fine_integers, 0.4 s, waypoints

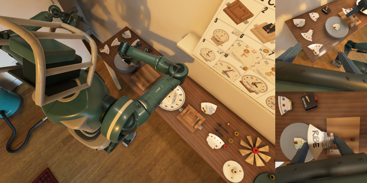R 424 -7 109, 32 -2 -95, -8 -100 0, 75. L 410 336 204, 32 -55 -77, -87 -49 -1, 110. Base. Camera 15 -349 906, 28 25 -93, 54 -84 -6
42358,-700,10912,30888,-1245,5074,7540,40978,33606,20394,23078,-13541,8357,11000,0,0,0

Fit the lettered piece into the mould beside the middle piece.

39417,3433,10908,31531,7000,4997,7071,40967,33616,20372,23080,-13541,8358,11000,-12,9,0
